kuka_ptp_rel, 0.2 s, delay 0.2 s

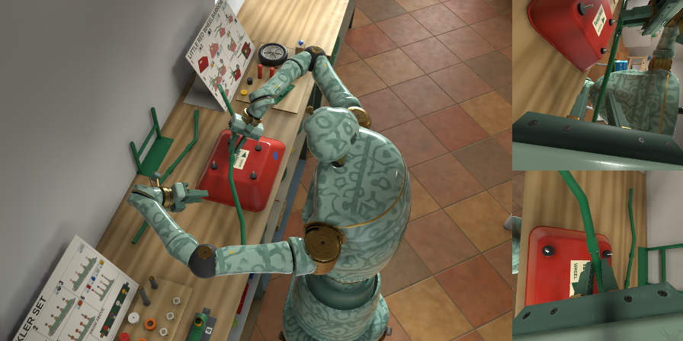R joints 111 57 -91 129 -114 71 -53, 472 -127 1003, 35 44 -83, 85 22 48, 15. L joints 106 29 -97 65 -69 121 -66, 504 107 1023, -61 -59 -53, -55 -16 82, 31. Torso joints 250. Base. Camera 69 920 2391, 17 -57 -80, -96 -30 0

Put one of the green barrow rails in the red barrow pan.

R: PTP_REL {A1 0.00, A2 0.07, A3 0.02, A4 0.07, A5 0.01, A6 0.00, A7 0.00}
R: GRIP(0.5)
L: PTP_REL {A1 -0.57, A2 -7.10, A3 1.45, A4 -4.45, A5 0.79, A6 -2.41, A7 3.59}
